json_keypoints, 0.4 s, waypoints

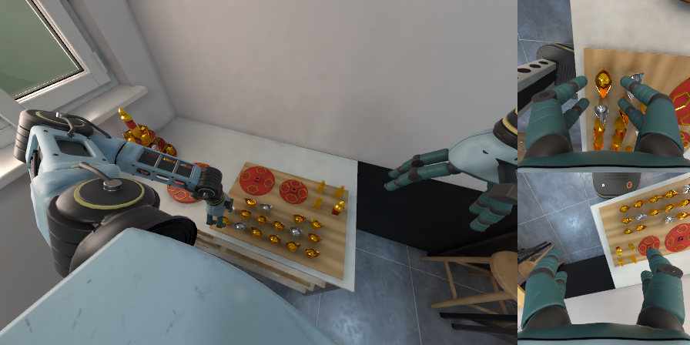R 428 -118 1182, 0 0 -100, 0 100 0, 112, tips 19 -66 131, 19 66 131, -19 66 131, -19 -66 131. L 254 317 838, 0 0 -100, 94 33 0, 44, tips 19 30 131, 19 -30 131, -19 -30 131, -19 30 131. Base. Head 36 52. Camera 114 45 1454, 50 36 -79, 59 -81 0
{"right": {"points": [427.8, -118.3, 1301.8, 427.6, -184.3, 1181.9, 427.6, -52.6, 1181.7], "thumb": [18.6, -65.9, 131.2], "index": [18.6, 65.7, 131.2], "middle": [-18.6, 65.7, 131.2], "ring": [-18.6, -65.7, 131.2]}, "left": {"points": [253.2, 316.9, 958.3, 283.6, 327.3, 838.4, 223.6, 306.2, 838.2], "thumb": [18.6, 29.9, 131.3], "index": [18.6, -29.9, 131.1], "middle": [-18.6, -30.0, 131.4], "ring": [-18.6, 30.0, 131.0]}, "base": [0.0, 0.0, 0.000], "head": [0.627, 0.907]}

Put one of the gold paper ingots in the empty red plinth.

{"right": {"points": [427.0, -119.2, 1302.0, 426.9, -185.2, 1182.0, 426.9, -53.5, 1181.9]}, "left": {"points": [253.2, 316.9, 947.8, 276.0, 324.6, 827.9, 231.4, 308.9, 827.7], "thumb": [18.6, 17.9, 131.2], "index": [18.6, -17.9, 131.1], "middle": [-18.6, -18.0, 131.4], "ring": [-18.6, 18.0, 131.0]}, "head": [0.626, 0.908]}
